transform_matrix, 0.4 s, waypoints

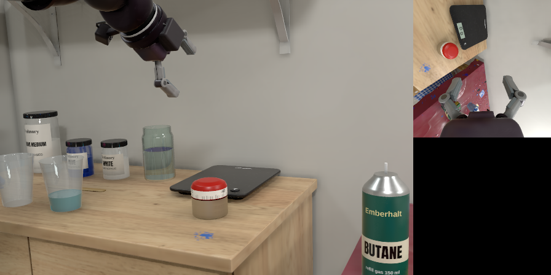R 810 593 246, 61 48 -63, 49 39 78, 70. Camera 619 -129 264, 29 94 -16, 95 -30 -5
matrix: -0.618 0.491 0.614 0.810 0.786 0.393 0.477 0.593 -0.008 0.777 -0.629 0.246; gripper: 0.070

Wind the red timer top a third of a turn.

matrix: -0.618 0.491 0.614 0.809 0.786 0.394 0.477 0.593 -0.008 0.777 -0.630 0.145
